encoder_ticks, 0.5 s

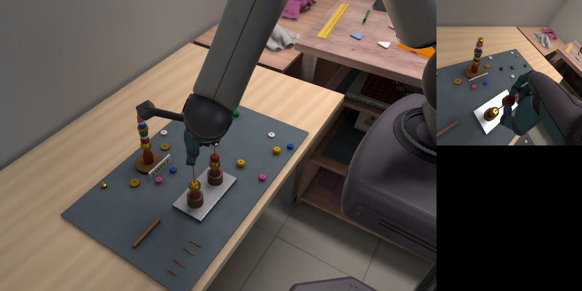R joints -29 43 7 117 101 -43 -16, 461 141 942, 14 10 -99, 55 -83 0, 8, tips 18 30 106, 18 63 108, 6 45 62, -10 42 56, -22 42 51. Torso joints 801. Base. Camera 60 566 1512, 45 -58 -68, -79 -61 -1
1720,2538,2127,3376,3202,1564,1866,8,18,30,106,18,63,108,6,45,62,-10,42,56,-22,42,51,801,0,0,2048

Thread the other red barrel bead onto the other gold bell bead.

1673,2650,2073,3393,2947,1597,2210,0,18,34,104,19,57,105,6,45,62,-10,42,56,-21,42,51,801,0,0,2048
